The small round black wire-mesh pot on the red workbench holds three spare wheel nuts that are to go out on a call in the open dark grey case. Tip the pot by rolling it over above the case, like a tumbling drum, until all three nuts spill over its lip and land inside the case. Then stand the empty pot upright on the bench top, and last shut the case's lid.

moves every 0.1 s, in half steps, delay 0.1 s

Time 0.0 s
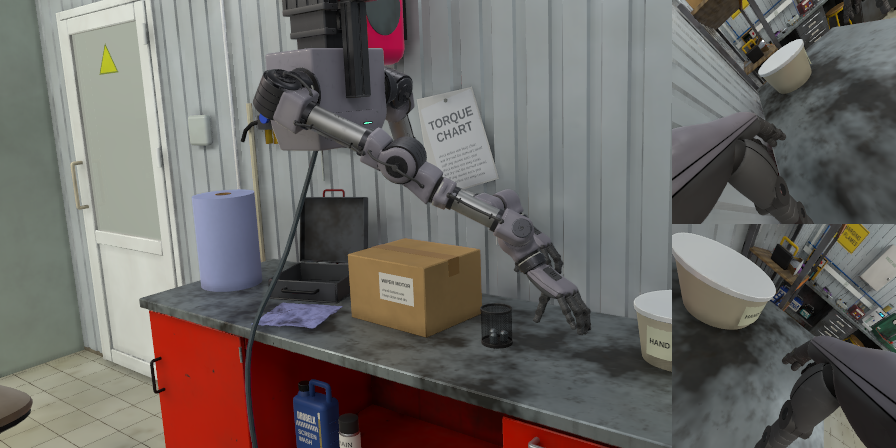C511 R621649629500600500574500433096t515488623i526605624m505606625r484606622l460602603e536551649 L638649742500600500426500567096t515512623i526395624m505394625r484394622l460398603e558577805

hold
R499498490 L498500494498502504500
R497494474496504501500 L496500483496504508500
R493490454494506502500 L494498471493506514500
R489486441493506501500 L491496461493508519500
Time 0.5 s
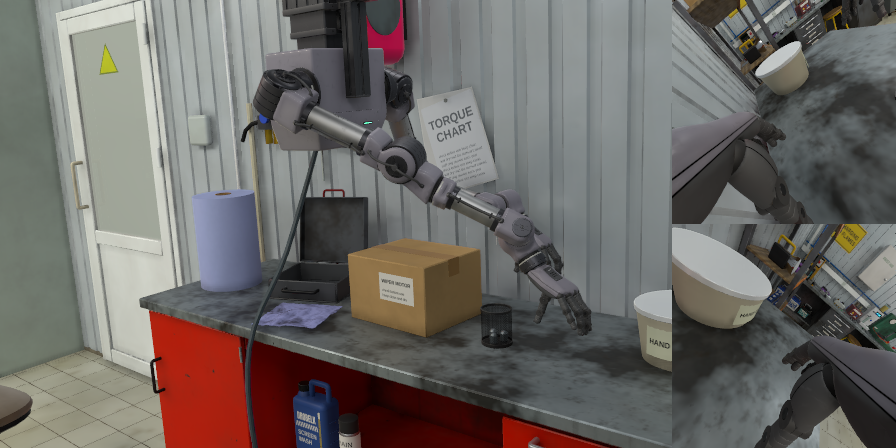C511 R620648624499600498573499431096t515488623i526605624m505606625r484606622l460602603e536551647 L637649739494600497428498569096t515512623i526395624m505394625r484394622l460398603e560578803

R485482426491508502500 L487494451489510525500
R483476415488512505500 L485494442488512529500
R480474407487512503500 L485494442486514533500
R478472406487512503500 L484494440486514533500
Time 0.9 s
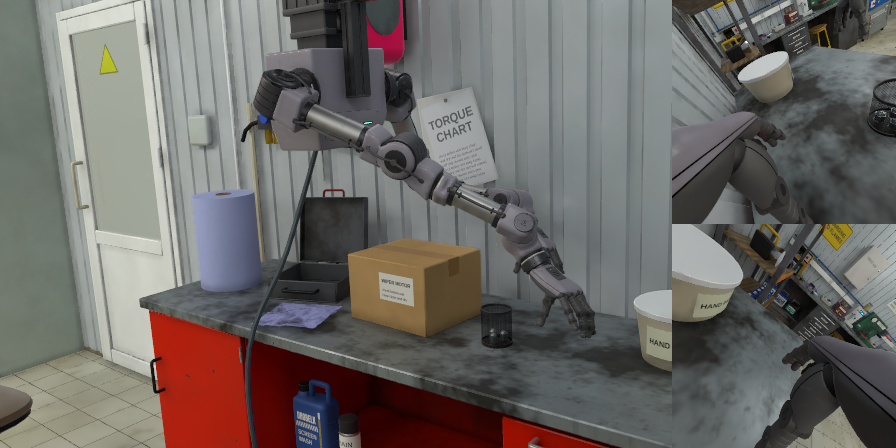C511 R616644606497599490567495426096t515488623i526605624m505606625r484606622l460602603e535547640 L633648727473596490436490576096t515512623i526395624m505394625r484394622l460398603e566580796

R478470406487512503500 L485492442485514531500
R474468407484514503500 L484492443485514531500
R477462410481512503500 L485490448485514531500
R475460411483512504500 L483490449483514530500
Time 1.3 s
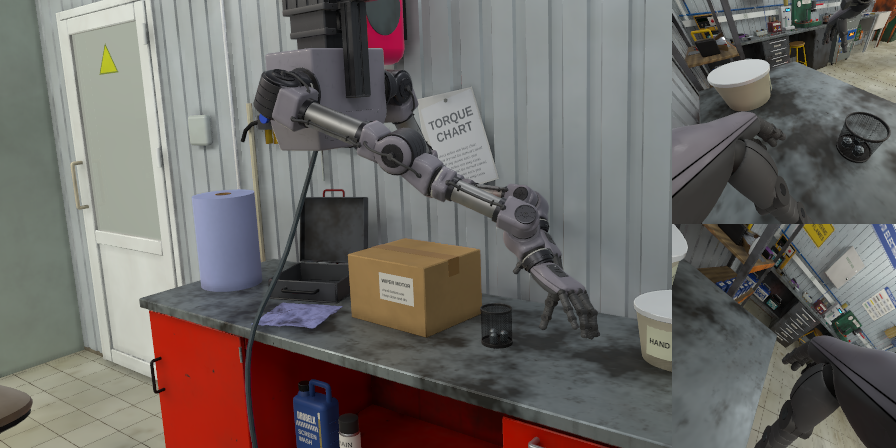C511 R611636586493598479560487421096t515488623i526605624m505606625r484606622l460602603e534544634 L628646714450585484447485584096t515512623i526395624m505394625r484394622l460398603e573583784

R475454414481514505500 L480488449483514530500
R474448420478514505500 L479488450483514530500
R479440429475514505500 L480486451483514530500
R484432435475514508500 L479484453482514531500
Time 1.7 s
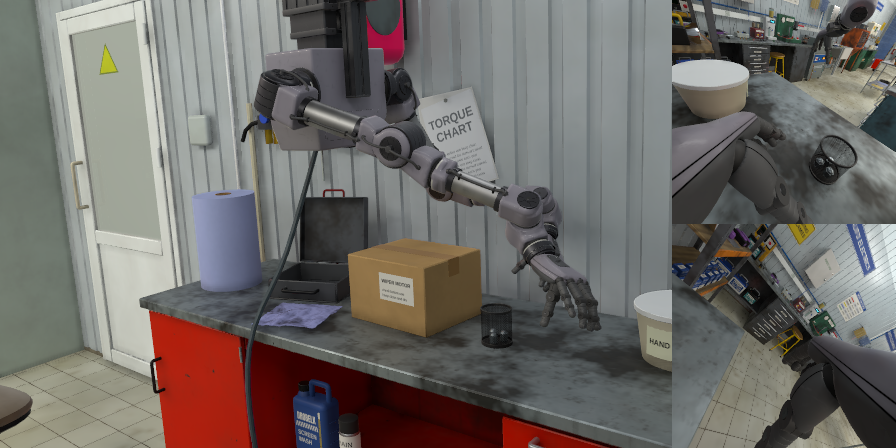C511 R606627569488594467554478418096t515488623i526605624m505606625r484606622l460602603e533541631 L624643705433572481459485590096t515512623i526395624m505394625r484394622l460398603e578584775

R489426447479514510500 L478484456482514528500
R494416458481512511500 L475484455482516528500
R503412476482510513500 L474482457482514528500
R510410494486510514500 L472480458482512528500
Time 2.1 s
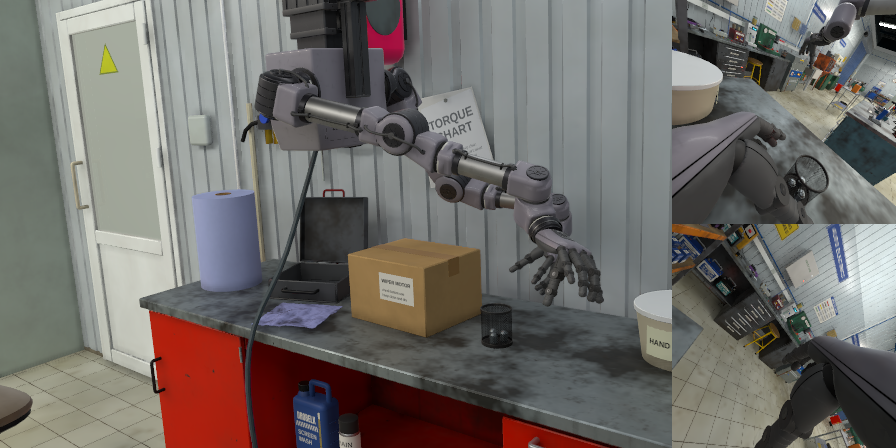C511 R603609558478586455548469418096t515488623i526605624m505606625r484606622l460602603e535534629 L618639695417553481472490596096t515512623i526395624m505394625r484394622l460398603e584583762

R514416507490508513500 L472480461483512527500
R515426511493506511500 L476482465485512523500
R514442517495506509500 L480486473487508519500
R511456519496504508500 L483488480492506515500
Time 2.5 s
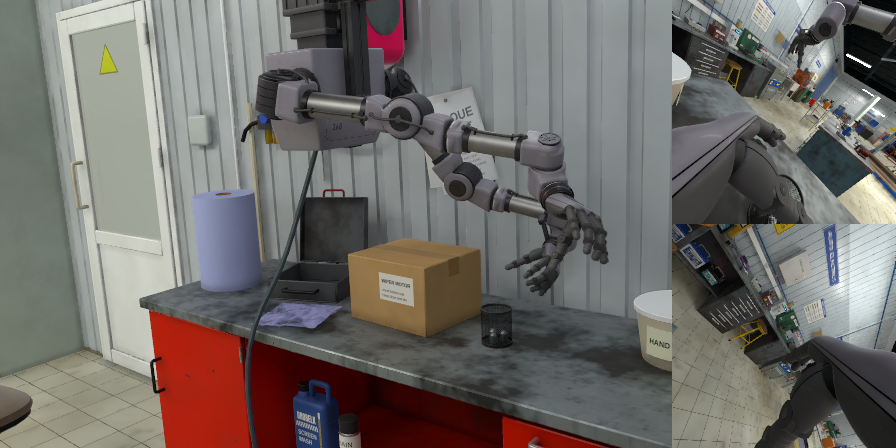C511 R607590560467580450546467417096t515488623i526605624m505606625r484606622l460602603e540525632 L611634686407532484482499598096t515512623i526395624m505394625r484394622l460398603e589580747

R506476516500502506500 L490492488495504509500
hold
R500498500
L500502500
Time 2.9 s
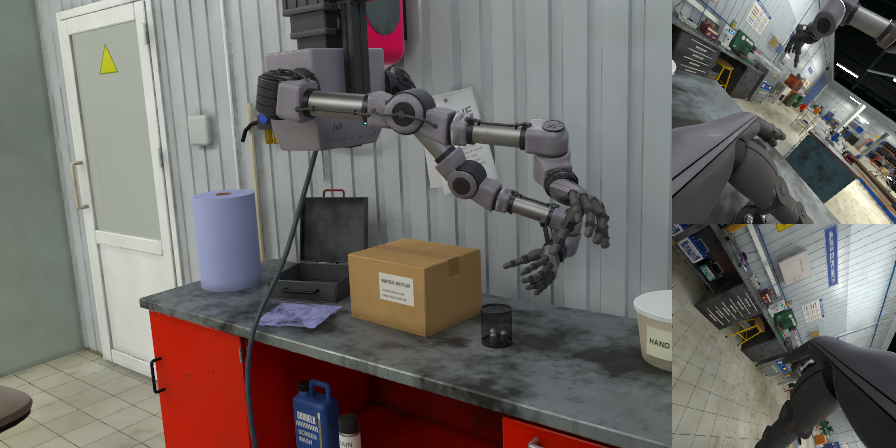C511 R607587562465579450546468417096t515488623i526605624m505606625r484606622l460602603e541523634 L610632685405527485484500599096t515512623i526395624m505394625r484394622l460398603e591578744

hold
hold
R500506500 L500506500e500506500
R500518500e500522500 L500518500e500520500
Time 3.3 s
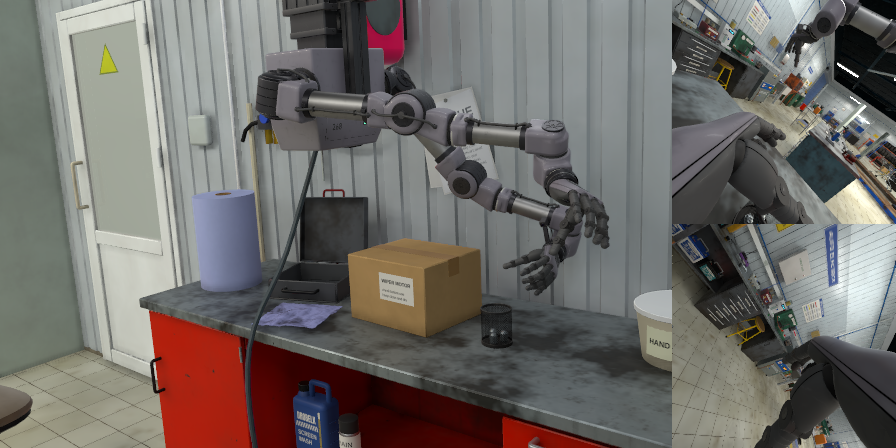C511 R607587561465579450546468417096t515488623i526605624m505606625r484606622l460602603e540524633 L610633685405528485484500599096t515512623i526395624m505394625r484394622l460398603e591578744

R500536500e498540501 L500534500e502532499
R500548500e497556503 L500548500e506536492
R500552500e497562503 L500552500e510534487
R500546500e498554501 L500546500e506536492
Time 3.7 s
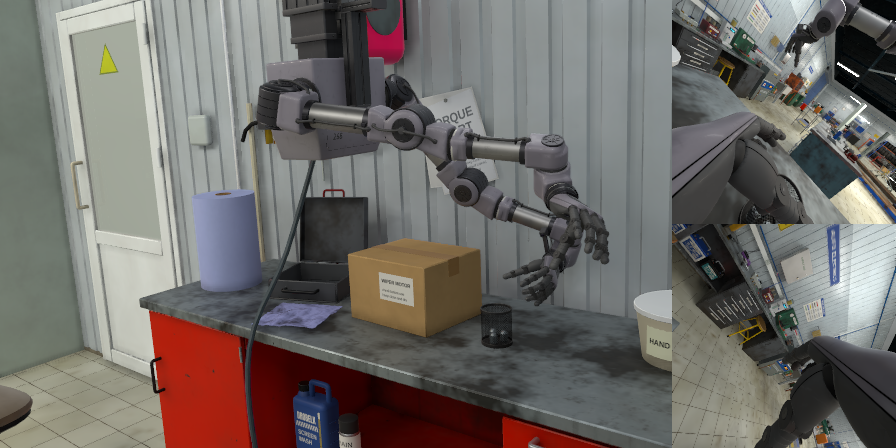C511 R607597562464579450546468417096t515488623i526605624m505606625r484606622l460602603e540535634 L610642685405527484484500599096t515512623i526395624m505394625r484394622l460398603e592585742

R500542500e498544501 L500542500e503538497
R500536500e502534499 L500536500e498542504
R500522500e504512499 L502522499e489550517
L501510502e490532516
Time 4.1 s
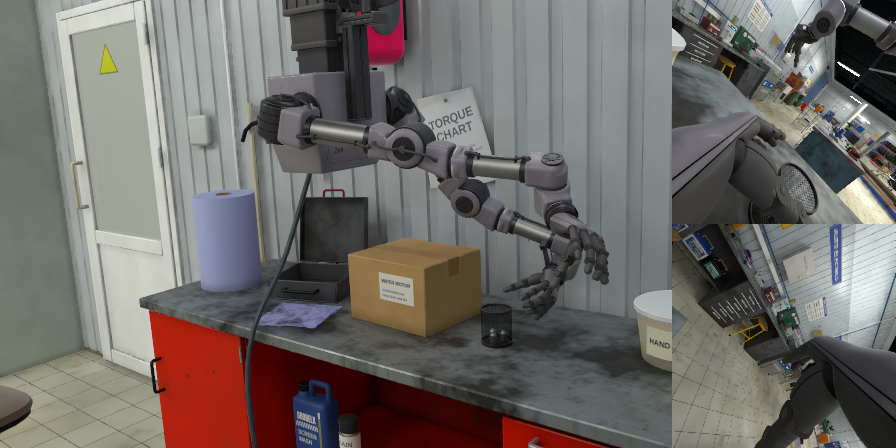C511 R607604561464579450546468417096t515488623i526605624m505606625r484606622l460602603e540542634 L610649684405527485484500599096t515512623i526395624m505394625r484394622l460398603e592592742

hold
hold
hold
hold
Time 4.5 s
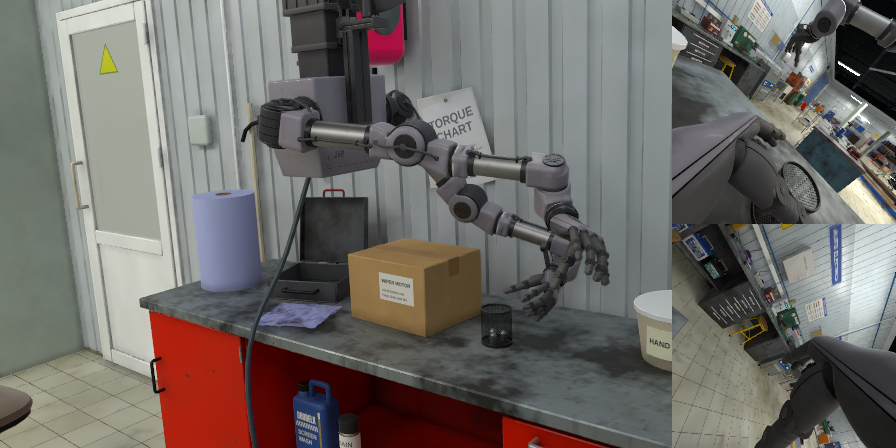C511 R607604562465579450546468417096t515488623i526605624m505606625r484606622l460602603e541541633 L610650685405528485484500599096t515512623i526395624m505394625r484394622l460398603e591596744

L489508496t500497501i500503501m500503500r500503500l500502501
L478516495t500496501i500502501m500501500r500505500l501503502
L465528493t500481504i499509503m500505501
L458534491t500499500i500503500m500502500r500501500l500501500
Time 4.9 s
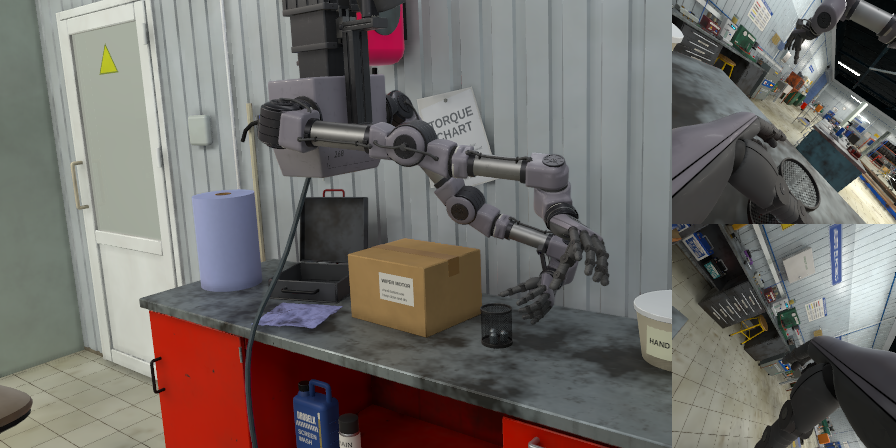C511 R607605562465579450546468417096t515488623i526605624m505606625r484606622l460602603e541541633 L607652684405528485484500599096t515508624i526397625m505395625r484398622l461400604e589597744

L455536490t500490502i500503501m500503500r500501500l500501500
L455536490t500480501i500507501m500506500
L464530494t500505499i500496499m500501500
L472522495t500512498i501495498m500499500
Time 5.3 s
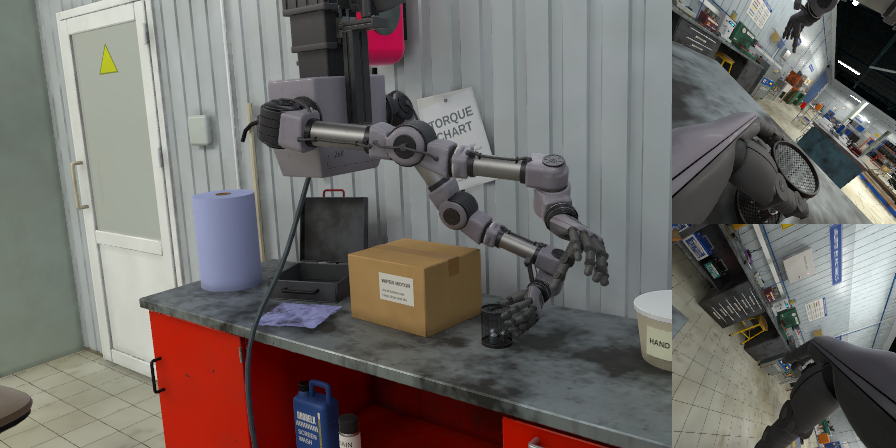C511 R607605562465579450546468417096t515488623i526605624m505606625r484606622l460602603e540541633 L597660682405527485484500599077t515494627i525404627m505401626r484399622l462405607e584601744

L485514497t500516496i501495498
Lt500506498i500498499
Lt500501500
Li500495498
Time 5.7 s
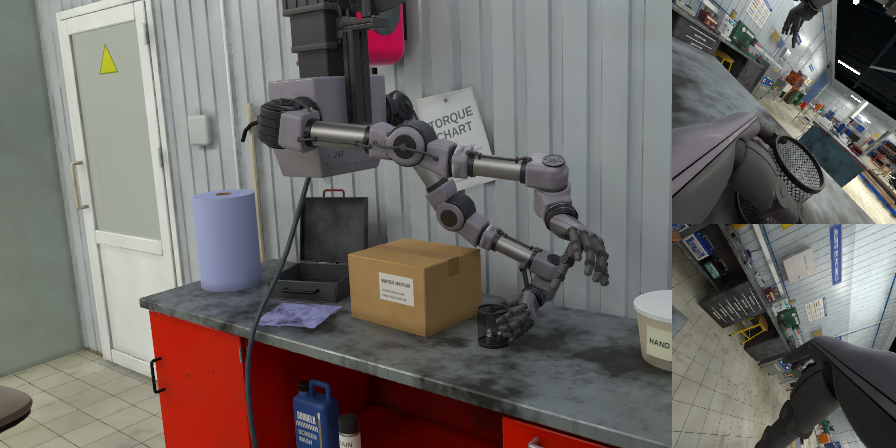C511 R607605562465579450546468417096t515488623i526605624m505606625r484606622l460602603e541541633 L594662681405527484484500599093t515509624i525402627m505399626r484399622l462405607e582602743

Lt500496501m500501500r500502500l501503501
Lt500494501i500499499m500504500r500505500l501506502
Lt500495500i500500499l501506502
Lt500497500i500498499m500504500r500505500l501504501
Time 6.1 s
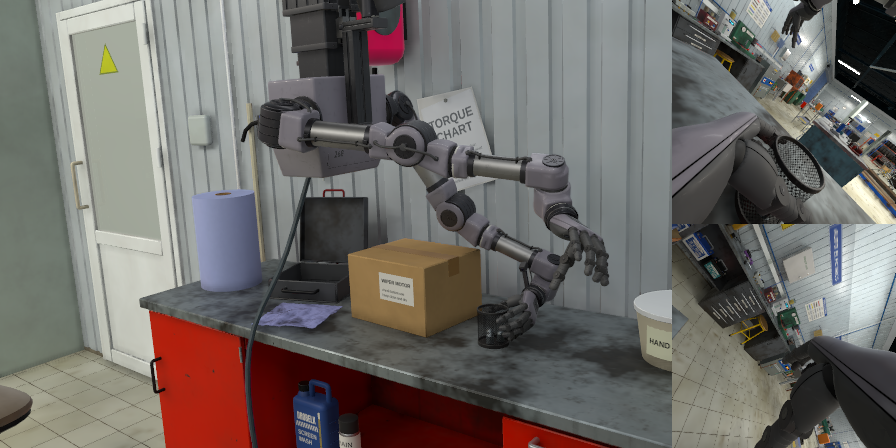C511 R607605562465579450546468417096t515488623i526605624m505606625r484606622l460602603e540541633 L594662682405528485484500599087t515504625i525403627m505401626r485402622l463412609e582602743

L498500501t500497499i501493498m500504500r500505500l501503500
Lt500497500m500505500r500505500l500501499
Lt500496500m500505500r500505500l500498498
Lt499500500m500505500r500505500l499493498
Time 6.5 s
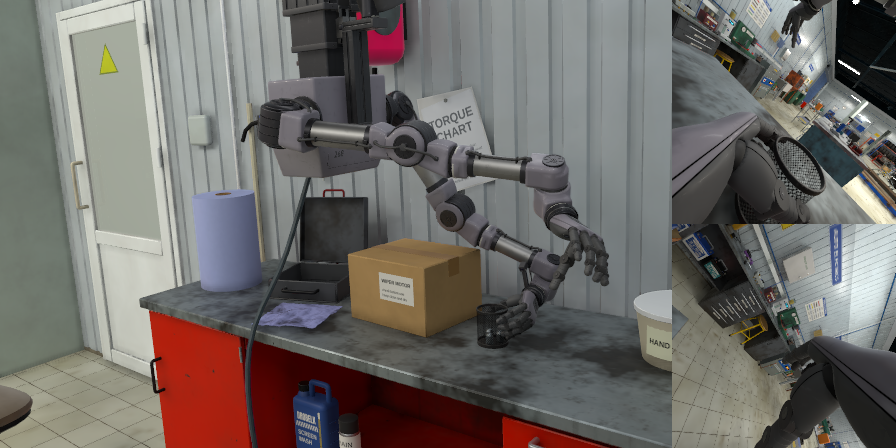C511 R607605562465579450546468417096t515488623i526605624m505606625r484606622l460602603e540541633 L594662682405528485484500599082t515500624i525399626m505407626r485409622l465418611e581602743

Lt500501500m500505500r500505500
Lt500499500m500500499r500498500l498492498
Lt500489501i500502501m500501500r500496500
Lt501479501i500507502m500502500
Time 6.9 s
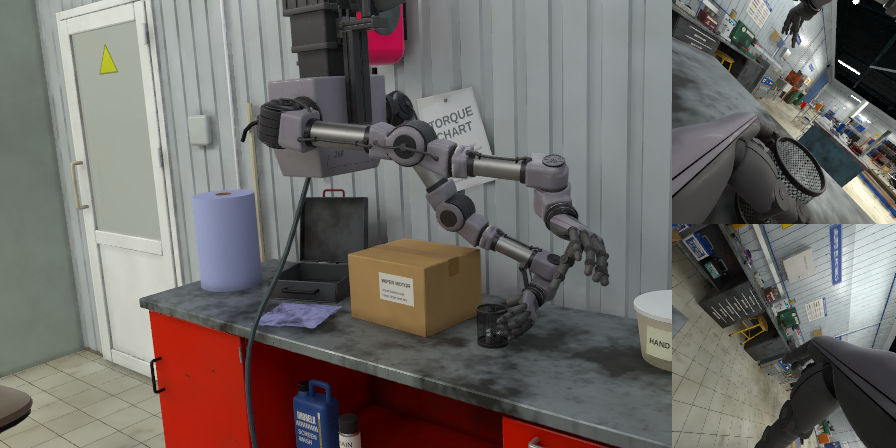C511 R607605562465579450546468417096t515488623i526605624m505606625r484606622l460602603e541541633 L594662682405528485484500599082t515501624i526398626m505409625r485410622l463410609e581602743

Lt501475500i499511503m500507500r500499500
Lt501480499m500511499r500504500
Lm500513499r500505500
Li500506501r500505500
Li500505501m500512499r500504500
L500498500t501480499i500504501m500511499r500502500
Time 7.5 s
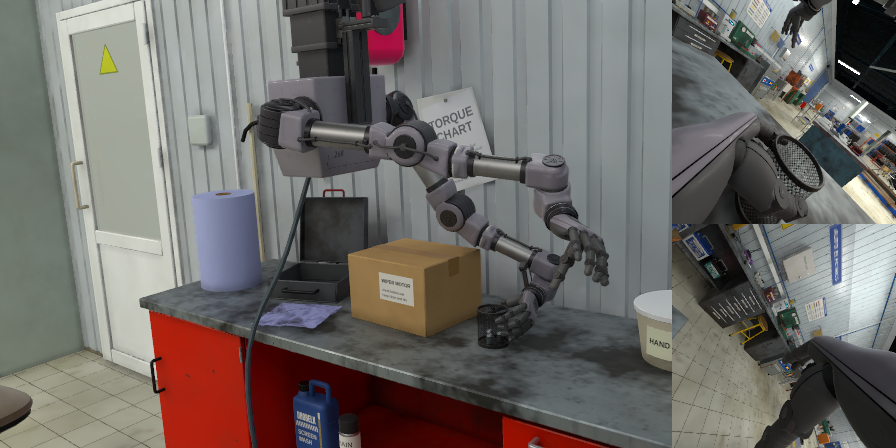C511 R607605561465579450546468417096t515488623i526605624m505606625r484606622l460602603e540541633 L594662682405527484484500599074t515495625i525405627m505408625r485408621l463408608e581602743

L501490502
L501478504500502500500
L503462510500506500500
L503448516500510500500
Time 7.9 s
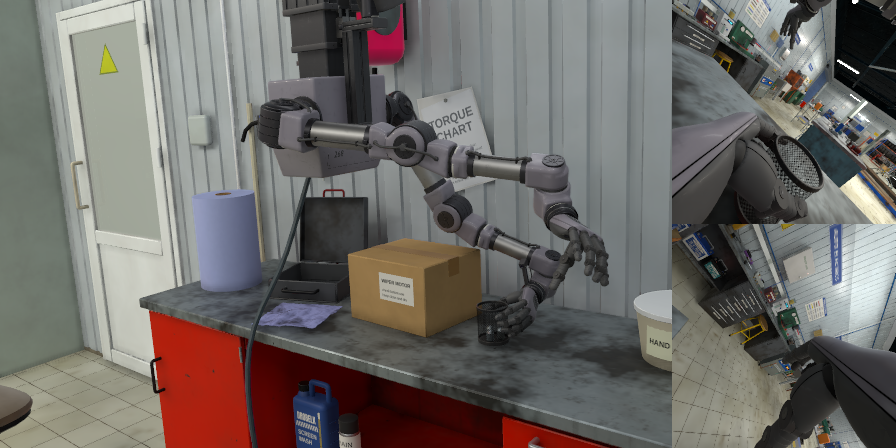C511 R607605562465579450546468417096t515488623i526605624m505606625r484606622l460602603e541541633 L594658683405528487486500599075t515495625i525404627m505408625r485408621l463408608e579604747

L502430524500514500500
L497418531500516500500
L494410539498518501500
L491408542498520501500
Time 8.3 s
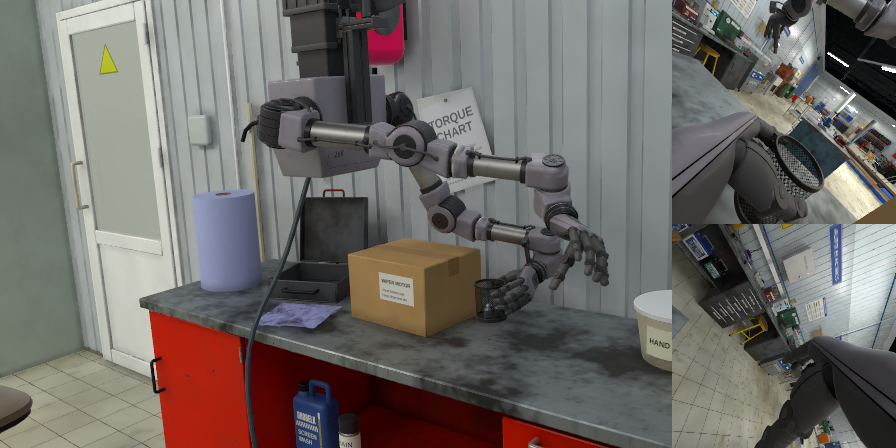C511 R607605562465579450546468417096t515488623i526605624m505606625r484606622l460602603e540541633 L594644689404528496496500600075t515495625i525404627m505408625r485408621l463408608e577605755

L486408543500520503500
L482410547500518503500
L476412549500518503500
L472416550501518502500
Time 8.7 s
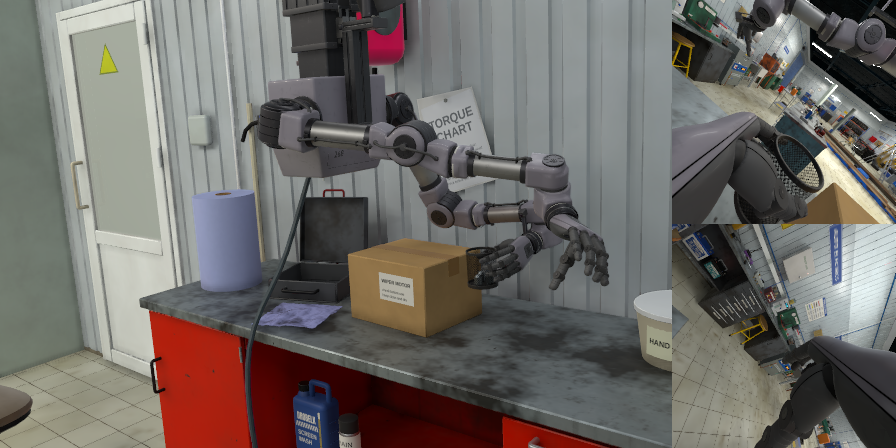C511 R607605561465579450546468417096t515488623i526605624m505606625r484606622l460602603e540541633 L591624699404528509510500600075t515495625i525404627m505408625r485408621l463408608e578603768

L467420548500518500500
L464424551498520501500
L466436547500518503500
L469446541500516503500
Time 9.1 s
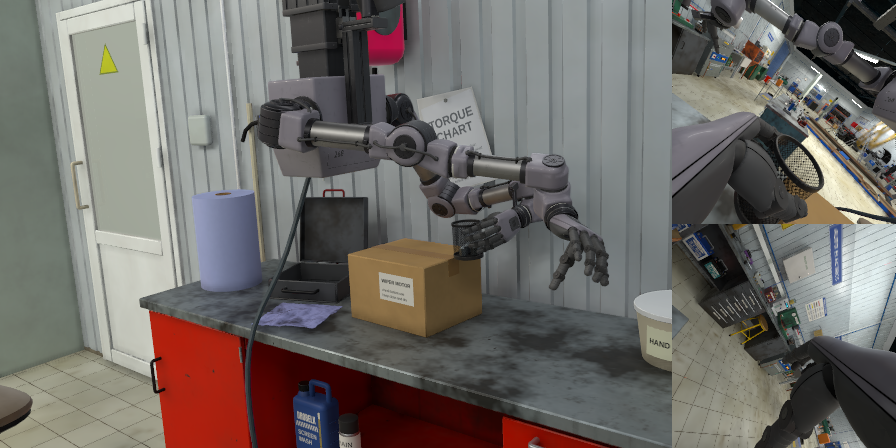C511 R607605562465579450546468417096t515488623i526605624m505606625r484606622l460602603e540541633 L583607710407528523524500597075t515495625i525404627m505408625r485408621l463408608e580598782

L474458535500512503500
L481472524500508500500
L489486512500504500500
hold
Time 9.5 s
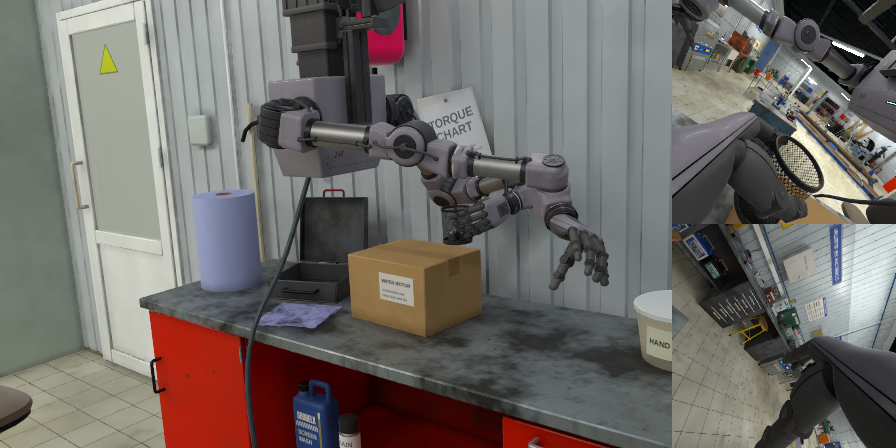C511 R607605562465579450546468417096t515488623i526605624m505606625r484606622l460602603e540541633 L578599717409528530531500595075t515495625i525404627m505408625r485408621l463408608e583592790

hold
Lt503480499i500504501r500503501
hold
B500496504
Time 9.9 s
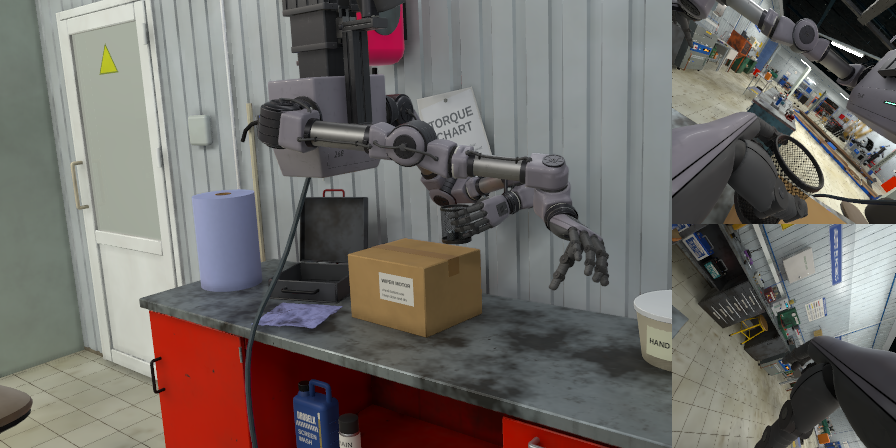C511 R607605562465579450546468417096t515488623i526605624m505606625r484606622l460602603e540541633 L578599717409528530531500595075t515495625i525404627m505408625r485408622l463408608e583592791

Lr500504500 B500488511
B500478519
B500469526
Lt501480499i500504501r500502500 B500462533
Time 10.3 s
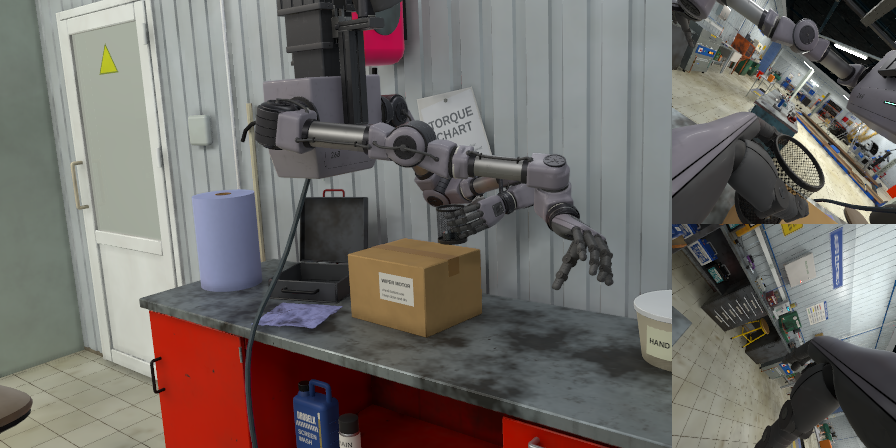C511 R610605561467579449550468419096t515488623i526605624m505606625r484606622l460602603e539541630 L573599716407528525526500596075t516496625i525404627m505408625r485409622l463408608e573592789

L500498500 B500455539
B501448545
B501443550
B502437555
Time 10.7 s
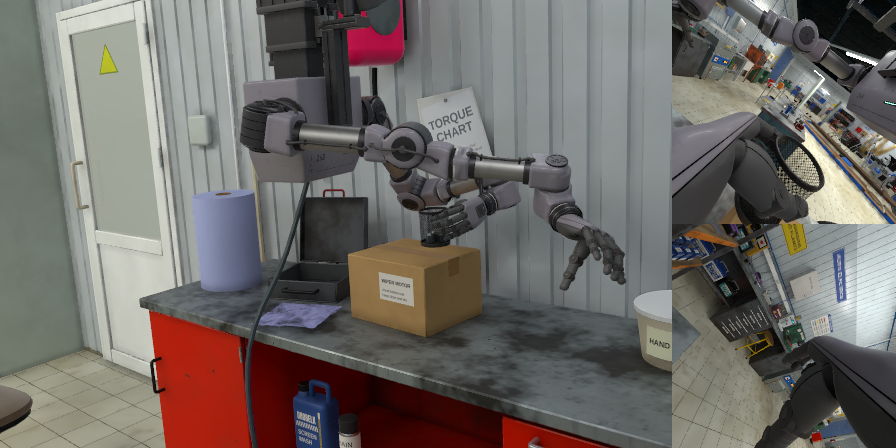C511 R615605561474579445560468427096t515488623i526605624m505606625r484606622l460602603e537541620 L559599709405528513513500599075t516496625i525404627m505408625r485409622l463408608e550592783

B502433558
B502432559
B502431560
B502430562
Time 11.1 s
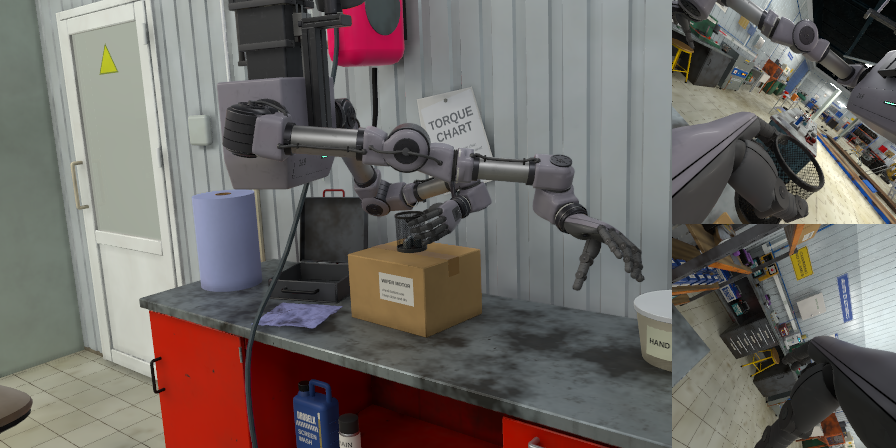C511 R624605563485579441572468439096t515488623i526605624m505606625r484606622l460602603e536541606 L541599698404528495495500600075t516496625i525404627m505408625r485409622l463408608e519592768

B502432559
B502433558
B502437555
B502442551
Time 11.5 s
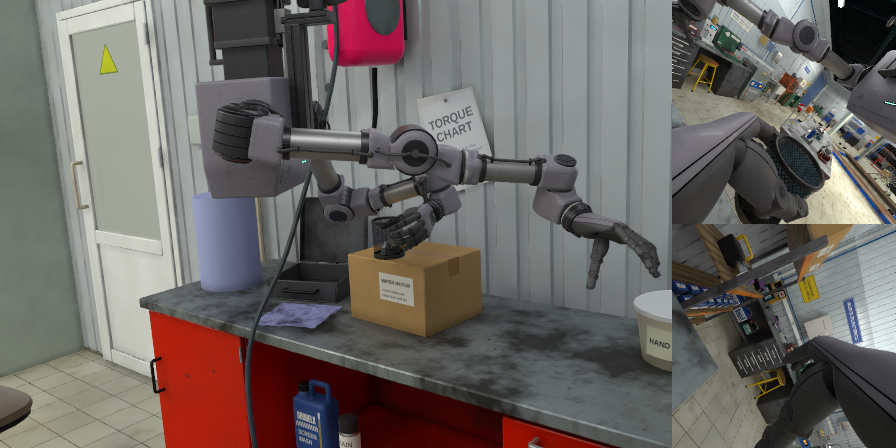C511 R630605564494579439581468451096t515488623i526605624m505606625r484606622l460602603e536541595 L527599685406528480480500598075t516496625i525404627m505408625r485409622l463408608e498592754

B501445548
B500452542
B500459536
Lt500480499i501504501 B500467529
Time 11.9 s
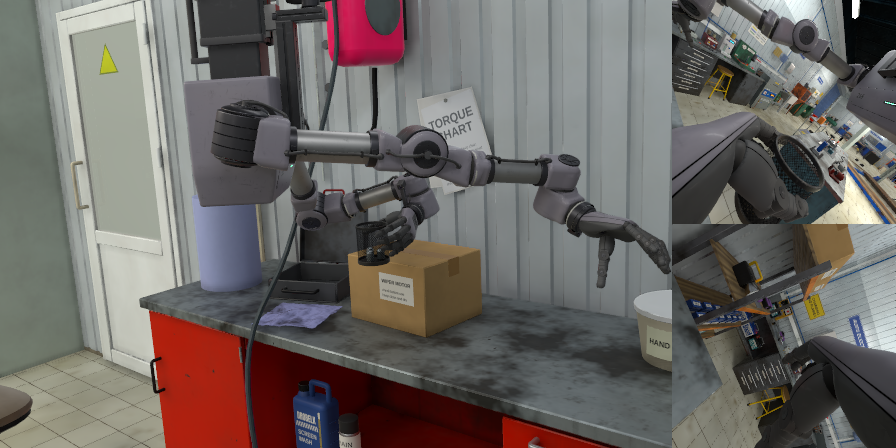C511 R636605567502579439587468462096t515488623i526605624m505606625r484606622l460602603e539541584 L517599672410528468466500594075t516496625i525404627m505408625r485409622l463408608e477592735

B500475522
B500483515
B500492507
B496499505
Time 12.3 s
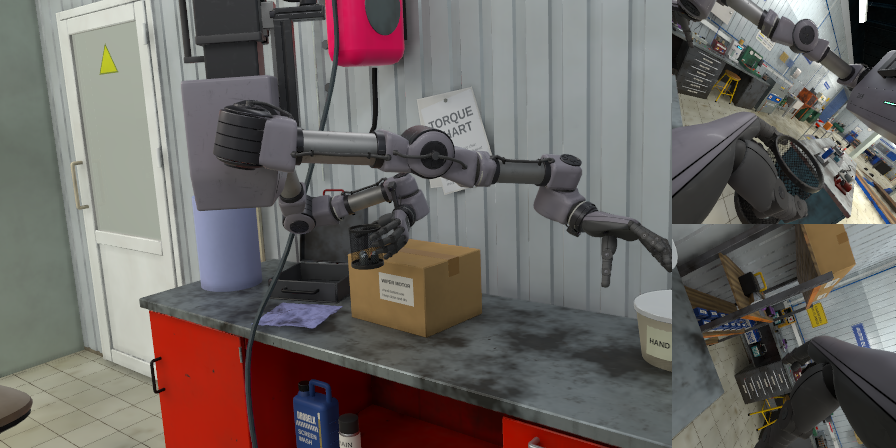C511 R638605568506579439589468468096t515488623i526605624m505606625r484606622l460602603e541541579 L513599666412528462461500592075t514495625i525404627m505408625r485408622l463408608e469592725

B487504512
B475507524
B463508535
B452509545
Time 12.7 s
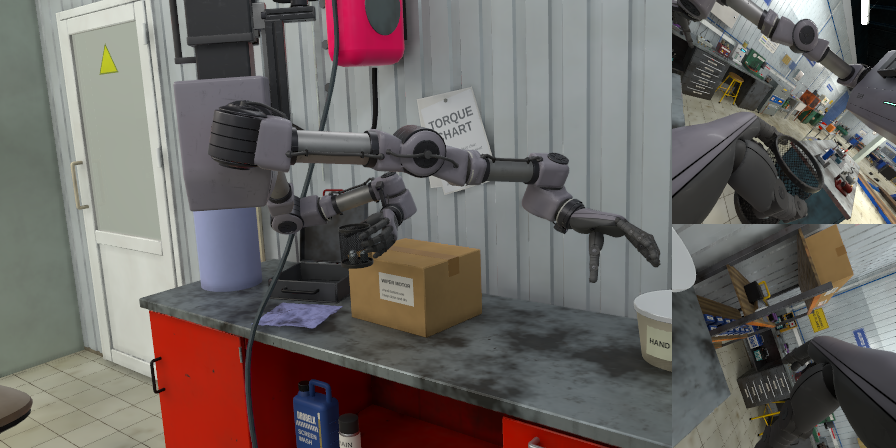C511 R634604580509579440591468472096t515488623i526605624m505606625r484606622l460602603e537541583 L504599671414528458456500590075t514495625i525404627m505408625r485408622l463408608e459592727

B444511552
Lt503480499i501504500r500504501 B440512556
B438512559
B437511559
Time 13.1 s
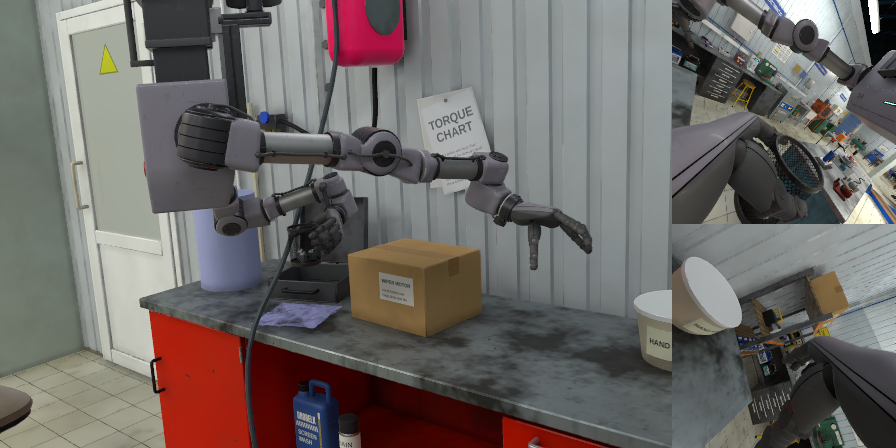C511 R611604614519579442594468487096t515488623i526605624m505606625r484606622l460602603e517541601 L469599684422528445442500582075t515496625i525404627m505408625r485409622l463408608e419592732

Li501503500m500509499r499503500 B439511557
B444511553
B451510547
Li501503500r499501500 B459508539
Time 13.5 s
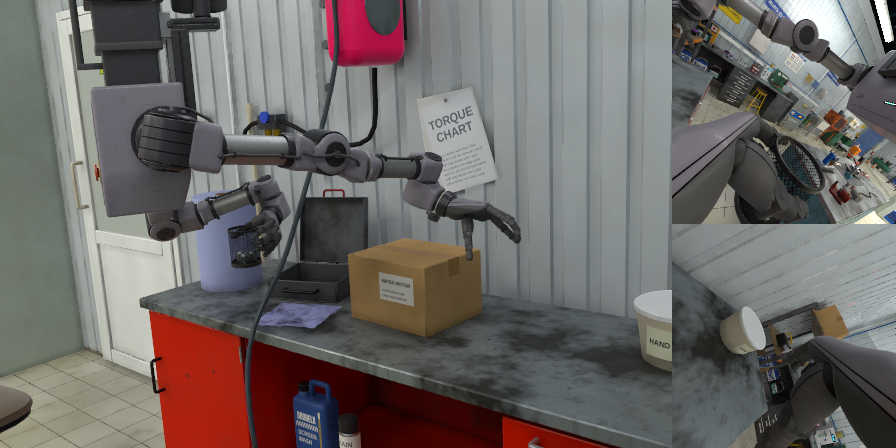C511 R583605646528579446595468503096t515488623i526605624m505606625r484606622l460602603e491541618 L430599691432528432429500571075t515497625i525404627m505409625r485410622l463408608e372592729

Li501503500r499501500 B469506530
Li501503500r499501500 B481504519
Li501503500r499501500 B493502509
Li501503500r499502500 B505502506
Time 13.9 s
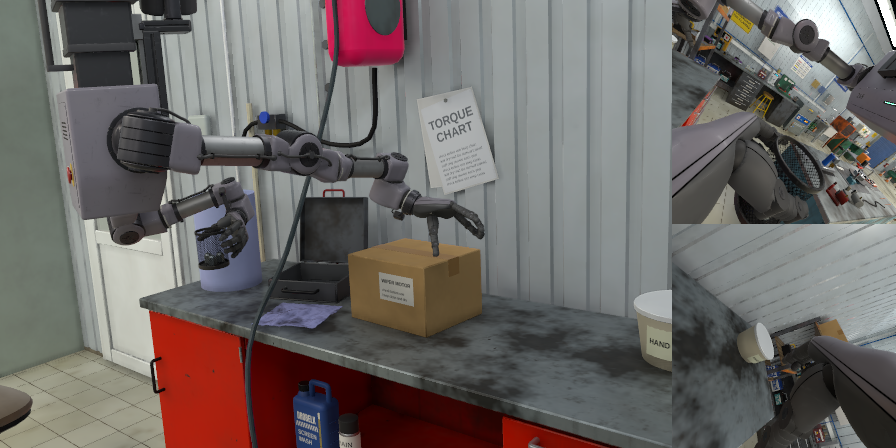C511 R567605659533579448594468511096t515488623i526605624m505606625r484606622l460602603e476541625 L412599692438528427424500565075t515497625i525404627m505409625r485409622l463408608e347592724

Li501503500r499502500 B517505513
Li501503500r499501500 B528509524
Li501503500r499501500 B538513534
Li501503500r499501500 B547516542
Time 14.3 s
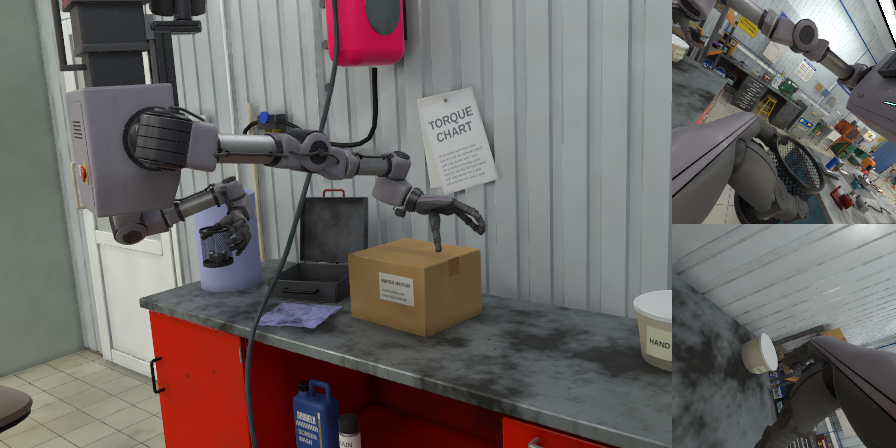C511 R573605679536579451593468517096t515488623i526605624m505606625r484606622l460602603e484541639 L416599701443528423420500560075t515497625i525404627m505409625r485409622l463408608e348592729

Li501503500r499501500 B554518548
Li501503500r499501500 B559520553
Li501503500r499501500 B562521555
Li501503500r499501500 B561521555
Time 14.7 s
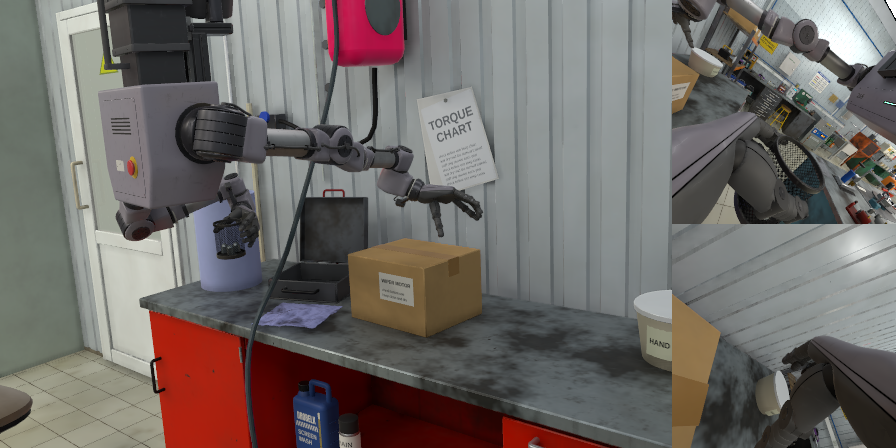C511 R579604727543579457590468531096t515488623i526605624m505606625r484606622l460602603e497541673 L421599725455528415412500547075t515497625i525404627m505409625r485409622l463408608e349592742

Li501503500r499501500 B561521555
Li501502500r499501500 B557520551
Li501502500r499501500 B551517546
Li501502500r499501500 B542514538
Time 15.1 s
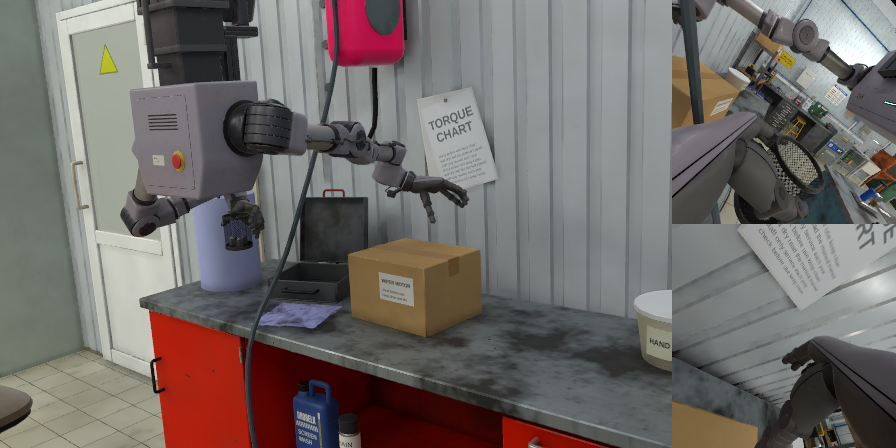C511 R578604776549579464584468544096t515488623i526605624m505606625r484606622l460602603e505541710 L422599749469528409405500533075t515497625i525404627m505409625r485409622l463408608e348592755

Li501502500r499501500 B534511531
Li501502500r499501500 B523507520
Li501502500r499501501 B511503510
Li501502500r499501501
